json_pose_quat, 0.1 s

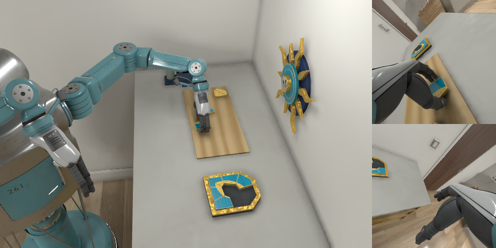R 404 66 319, 0 0 -100, 100 0 0, 96, tips 15 -12 123, 21 106 124, 4 106 125. L 300 622 26, 0 1 -100, -87 50 1, 58, tips 15 -11 124, 24 -83 125, 7 -83 125. Camera 947 -83 966, -52 49 -70, 71 71 -2
{"right": {"position": [0.404, 0.066, 0.319], "rotation": [0.000, -0.707, -0.707, 0.000], "gripper": 0.096, "thumb": [0.015, -0.012, 0.123], "index": [0.021, 0.106, 0.124], "middle": [0.004, 0.106, 0.125]}, "left": {"position": [0.300, 0.622, 0.026], "rotation": [0.000, -0.501, 0.866, 0.004], "gripper": 0.058, "thumb": [0.015, -0.011, 0.124], "index": [0.024, -0.083, 0.125], "middle": [0.007, -0.083, 0.125]}}

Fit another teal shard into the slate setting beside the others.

{"left": {"rotation": [0.001, -0.501, 0.866, 0.004], "gripper": 0.050, "thumb": [0.015, -0.018, 0.124], "index": [0.024, -0.077, 0.125], "middle": [0.007, -0.077, 0.125]}}
